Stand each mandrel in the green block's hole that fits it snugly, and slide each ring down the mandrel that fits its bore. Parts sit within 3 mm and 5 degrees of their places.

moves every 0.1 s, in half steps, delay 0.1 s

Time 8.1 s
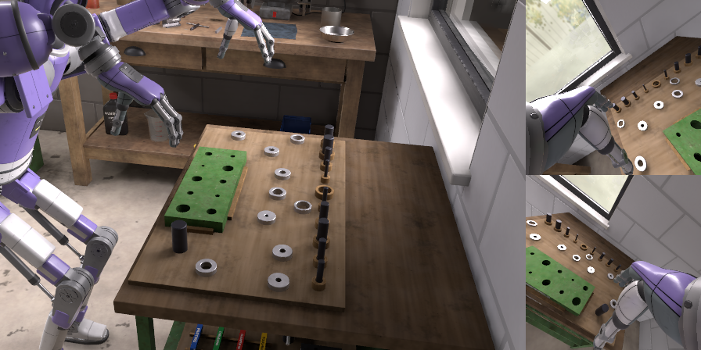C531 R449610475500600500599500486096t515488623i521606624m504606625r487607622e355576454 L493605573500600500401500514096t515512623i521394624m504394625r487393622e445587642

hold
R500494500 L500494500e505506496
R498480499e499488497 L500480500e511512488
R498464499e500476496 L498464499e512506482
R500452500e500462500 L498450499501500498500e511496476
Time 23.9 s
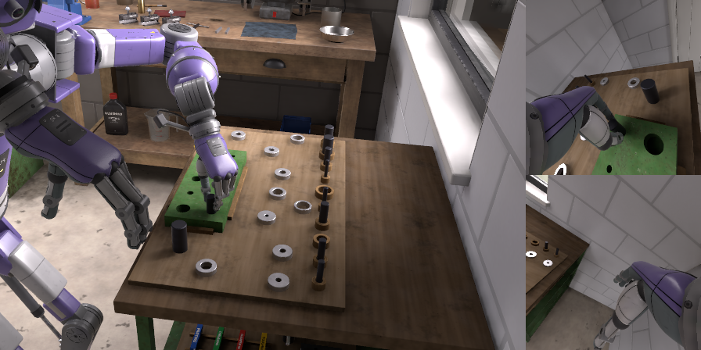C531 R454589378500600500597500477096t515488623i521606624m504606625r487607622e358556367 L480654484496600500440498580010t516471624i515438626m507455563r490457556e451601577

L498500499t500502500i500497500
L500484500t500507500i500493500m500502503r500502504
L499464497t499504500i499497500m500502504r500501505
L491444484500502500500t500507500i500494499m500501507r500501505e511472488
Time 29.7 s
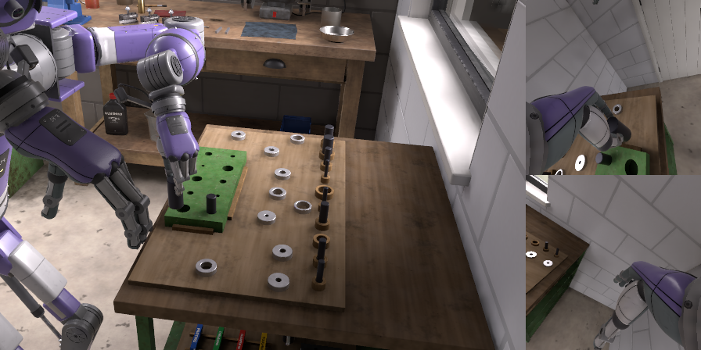C531 R454589378500600500597500477096t515488623i521606624m504606625r487607622e358556367 L463637475500600500455501589013t516472624i515433625m506456564r490458556e457594570

L517502553
L510506531e477496526
L505506512e491494513
hold
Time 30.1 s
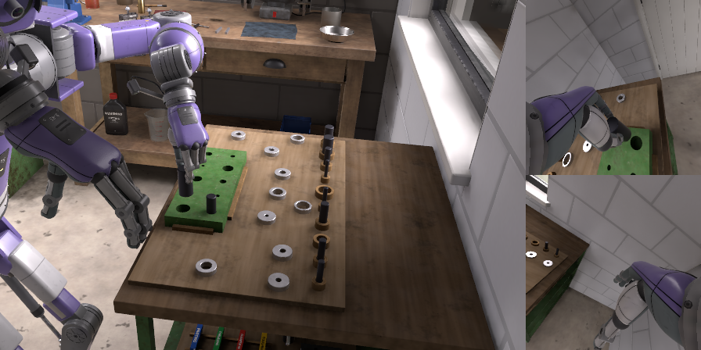C531 R454589378500600500597500477096t515488623i521606624m504606625r487607622e358555367 L466638485500600500455500589013t516472624i515433625m506455563r490457556e448594581

L500498500
hold
hold
hold
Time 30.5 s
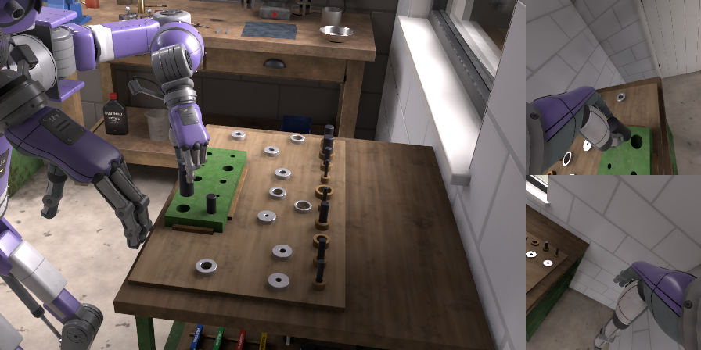C531 R454589378500600500597500477096t515488623i521606624m504606625r487607622e358556367 L466638485500600500455500589013t516472624i515433625m506455563r490457556e448593582

hold
L491520504
L484540507501500503500
L487544507
L495538504
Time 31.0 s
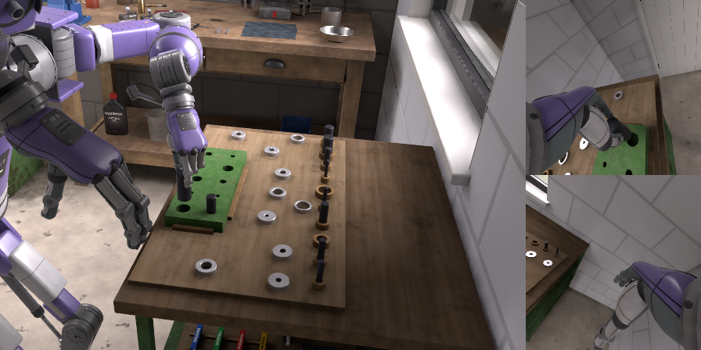C531 R454589378500600500597500477096t515488623i521606624m504606625r487607622e358556367 L465643486499600500455500589013t516472624i515433625m506455563r490457556e447595583

L499526502
L500518500
hold
hold
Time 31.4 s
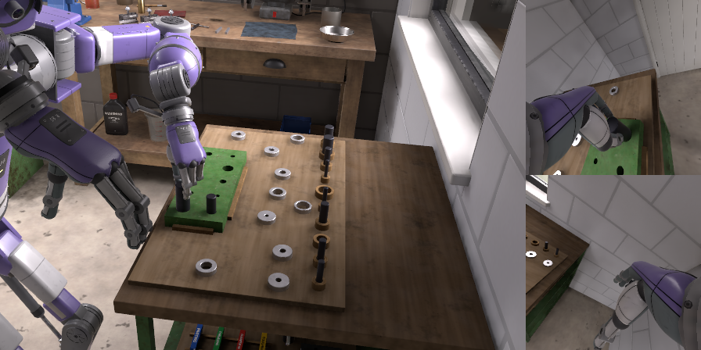C531 R454589378500600500597500477096t515488623i521606624m504606625r487607622e358556367 L464649486499600500455499589013t516472624i515433625m506455563r490457556e447598583

hold
L500516500t500491498i501509498
L500528500t500499500i500501500
L498522499t500501500i500499500
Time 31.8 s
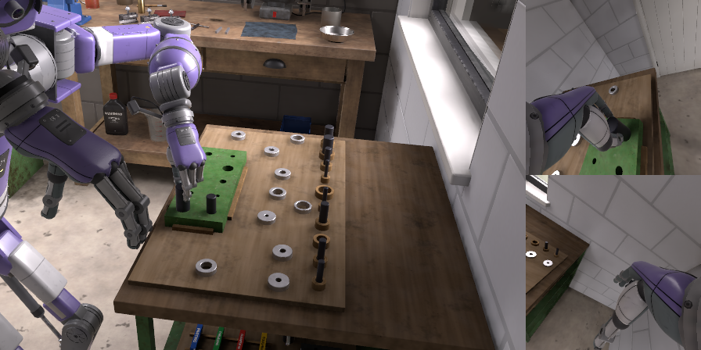C531 R454589378500600500597500477096t515488623i521606624m504606625r487607622e358556367 L464652486499600500455499589014t515473624i515433625m506455563r490457556e447600583

L500508500t500501500i500499500
L499504502t500501500i500498500
L499500502t500502500i500497500
L500486500t500506500i500494500m500501504r500501504
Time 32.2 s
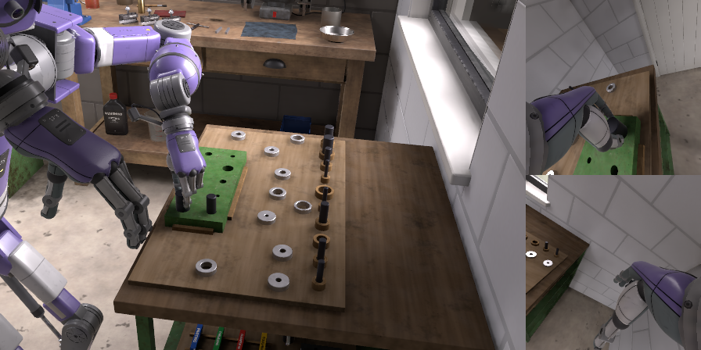C531 R454589378500600500597500477096t515488623i521606624m504606625r487607622e358556367 L464654486499600500455499589016t515475624i515431625m506455563r490457556e447601583

L504468500m500500506r500502506
L523454499500498500500i500497500m500500506r500503507
L548444497500496500500t500497500i501503500m500500508r500501507e510470494
L575454496500496500500e517472482
